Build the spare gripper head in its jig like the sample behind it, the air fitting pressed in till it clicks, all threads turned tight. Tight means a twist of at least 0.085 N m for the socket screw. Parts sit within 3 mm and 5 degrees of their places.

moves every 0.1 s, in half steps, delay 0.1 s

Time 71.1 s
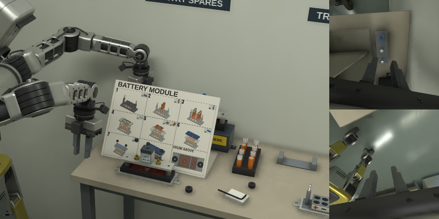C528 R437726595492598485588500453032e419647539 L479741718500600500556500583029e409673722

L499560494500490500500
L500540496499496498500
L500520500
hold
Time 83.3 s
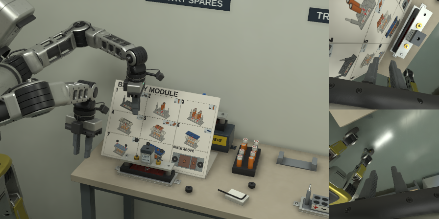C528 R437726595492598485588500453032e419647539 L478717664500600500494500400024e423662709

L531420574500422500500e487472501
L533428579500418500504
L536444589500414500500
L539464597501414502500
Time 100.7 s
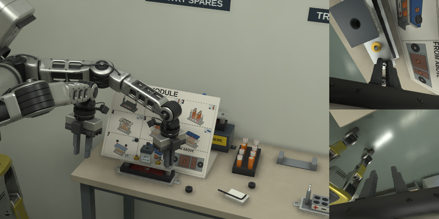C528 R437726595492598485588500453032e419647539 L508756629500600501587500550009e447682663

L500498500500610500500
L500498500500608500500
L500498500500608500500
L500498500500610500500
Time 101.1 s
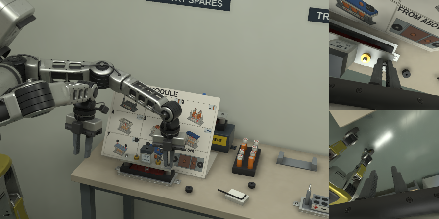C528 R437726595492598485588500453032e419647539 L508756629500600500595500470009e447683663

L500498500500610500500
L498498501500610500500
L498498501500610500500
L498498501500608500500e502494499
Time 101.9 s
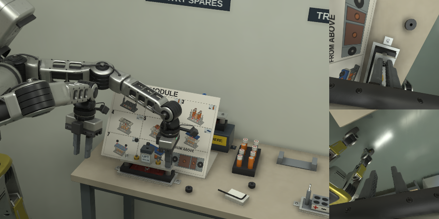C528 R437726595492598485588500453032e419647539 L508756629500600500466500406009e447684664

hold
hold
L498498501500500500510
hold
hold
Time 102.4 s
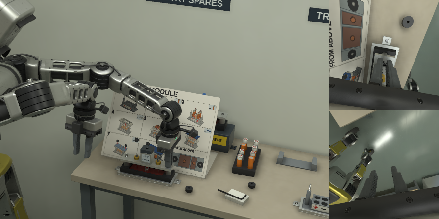C528 R437726595492598485588500453032e419647539 L508756629500600500462500407016e447684664

hold
L500500500500492500500
L500500500500452500500
L500500500500412500500
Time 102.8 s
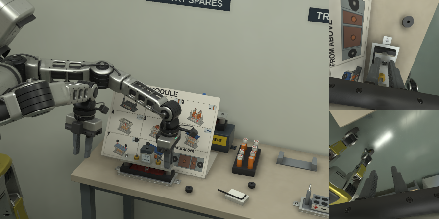C528 R437726595492598485588500453032e419647539 L508755629500600500464500407019e447684664

L499500498500394500500
L501500497500390500500
L500500500500390500500
L501500502500390500500
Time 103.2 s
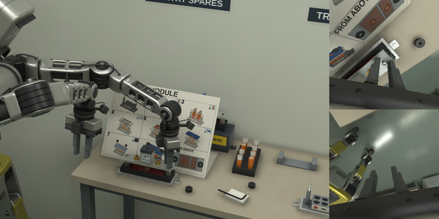C528 R437726595492598485588500453032e419647539 L508755629500600500537500407019e447684664

L501500502500390500500
L500500500500392500500
L500500500500392500500
L500500500500390500500e499490498
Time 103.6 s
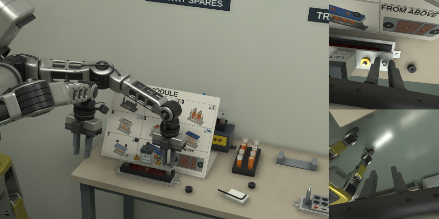C528 R437726595492598485588500453032e419647539 L508756629500600500594500465019e447683663

L500500500500390500500
L502498499499390498500
L500500500499390498500
L500500500500390500500
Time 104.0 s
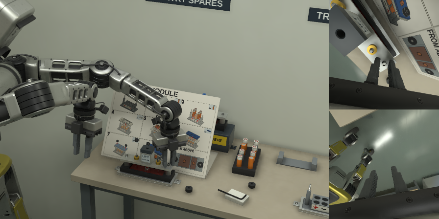C528 R437726595492598485588500453032e419647539 L508755629500600500588500547019e447682663

L500500500500392500500
L499500498500392500500
L500500500500390500500
L500500500500390500500
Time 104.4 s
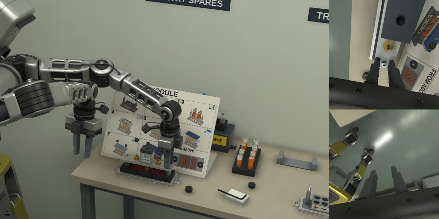C528 R437726595492598485588500453032e419647539 L508756629500600500525500597019e447681663

L500500500500390500500
L500500500500390500500
L500500500500390500500e500490496
L499500498500392500500
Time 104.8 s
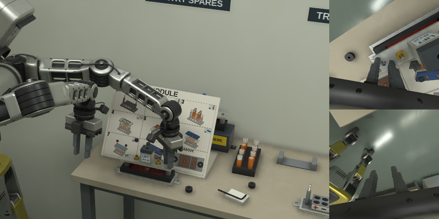C528 R437726595492598485588500453032e419647539 L508755629500600500444500583019e447681663

L500500500500392500500
L501500502500390500500
L500498500500390500500
L500500500500390500500
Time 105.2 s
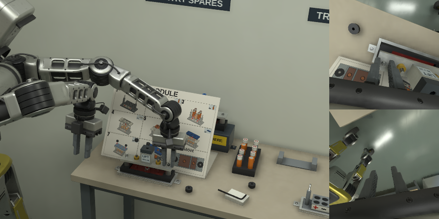C528 R437726595492598485588500453032e419647539 L508756629500600500401500514019e447679662

L500500500500392500500
L500500500500400500481
L500500500500438500500
L500500500500478500500
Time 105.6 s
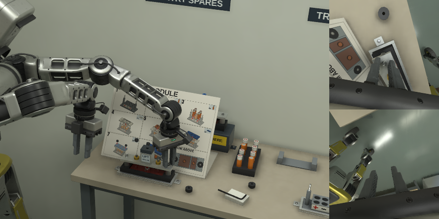C528 R437726595492598485588500453032e419647539 L508755629500600500421500438019e447678661

hold
hold
L500500500500500500500
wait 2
L500500500500546500500
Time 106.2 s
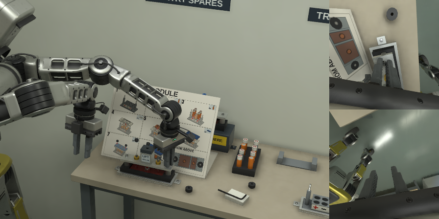C528 R437726595492598485588500453032e419647539 L508755629500600500428500431009e447678661

L500500500500592500500
L500500500500608500500
L500500500500610500500
L500500500500610500500
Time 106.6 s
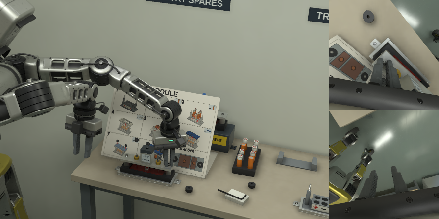C528 R437726595492598485588500453032e419647539 L508755629500600500401500489009e447679662

L500500500500608500500
L500500500500608500500
L500500500500610500500e500498500
L498500501500610500500
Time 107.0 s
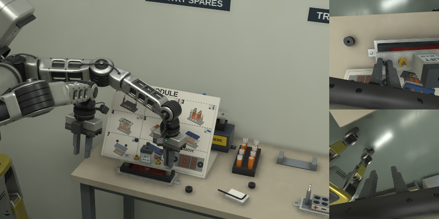C528 R437726595492598485588500453032e419647539 L508756629500600500433500574009e447680662

L498500501500610500500
L498500501501610502500
L498500501500610500500
L498500501500610500500
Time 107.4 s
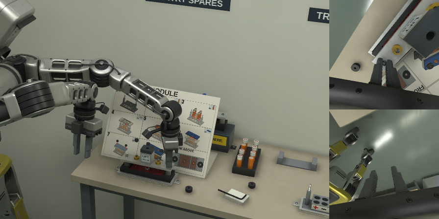C528 R437726595492598485588500453032e419647539 L508756629500600500500500600009e447681662

L498500501500610500500
L498498501500608500500
L498498501500608500500
L498498501500610500500
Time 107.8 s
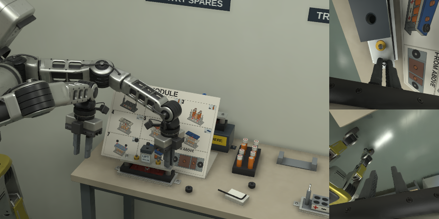C528 R437726595492598485588500453032e419647539 L508756629500600500574500567009e447682663

L498498501502610499500
L498498501500610500500
L498498501500610500500
L499498503500608500500
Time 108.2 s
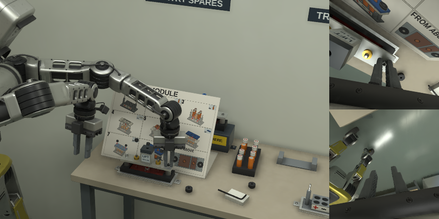C528 R437726595492598485588500453032e419647539 L508756629500600500599500490009e447683664

L499498503501608502500e500500496
L500498500500610500500
L500498500500610500500
L500498500500610500500
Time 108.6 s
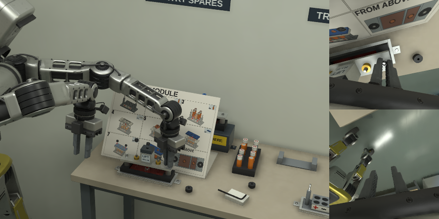C528 R437726595492598485588500453032e419647539 L508756629500600500559500419009e447684664

L500498500500610500500
L500498500500610500500
L500498500500602500500
L500498500500562500500
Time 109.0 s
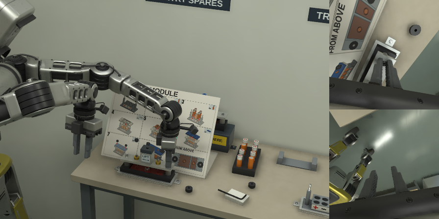C528 R437726595492598485588500453032e419647539 L508756629500600500480500402009e447685664

hold
L500498500500504500500
hold
hold
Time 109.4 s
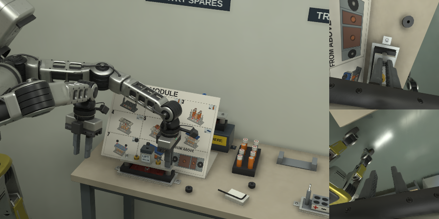C528 R437726595492598485588500453032e419647539 L508756629500600500463500407009e447685664

hold
hold
hold
L499496498
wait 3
L500496500500500500510
hold
hold
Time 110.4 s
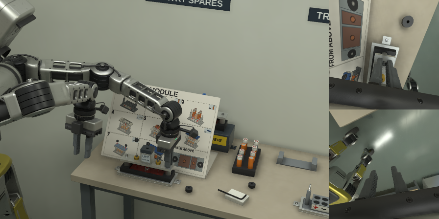C528 R437725595492598485588500453032e419647539 L508755629500600500463500407019e447685664

hold
L498502501500474500500
L498502501500430500500
L501500502502400499500
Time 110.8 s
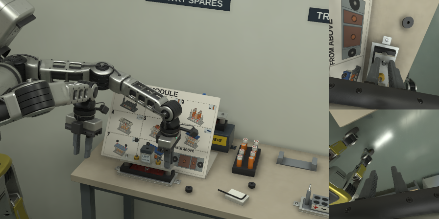C528 R437726595492598485588500453032e419647539 L508755629500600500470500405019e447685664

L500500500500392500500e503490497
L499500498500390500500
L500500500500390500500
L500500500500390500500
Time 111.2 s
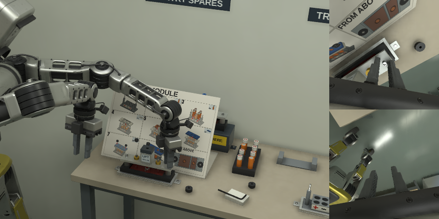C528 R437726595492598485588500453032e419647539 L508755629500600500547500412019e447683663

L501500502500390500500
L500500500500392500500
L500500500500392500500
L500500500500390500500
